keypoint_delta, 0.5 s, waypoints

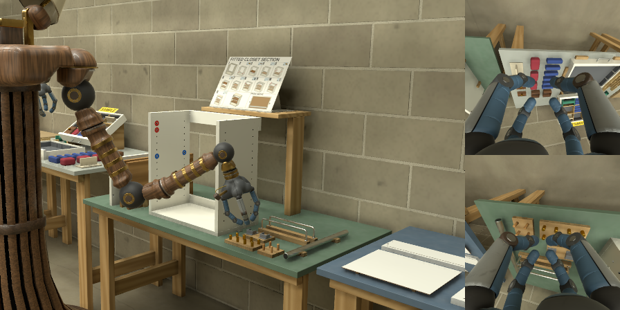R 65 598 2050, 33 94 3, -7 -1 100, 28, tips 0 -24 179, 24 0 179, 0 23 179, -24 0 179. L -1028 263 2933, 11 91 40, -98 15 -8, 49, tips 0 35 179, 35 0 179, 0 -34 179, -35 0 179. Base. Camera 726, 0 16 99, 100 -2 0

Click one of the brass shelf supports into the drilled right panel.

R537542530427514499431514490i500500500m500500500r500500500 L500500500496501500505499500t500500500i500500500m500500500r500500500 B500500500
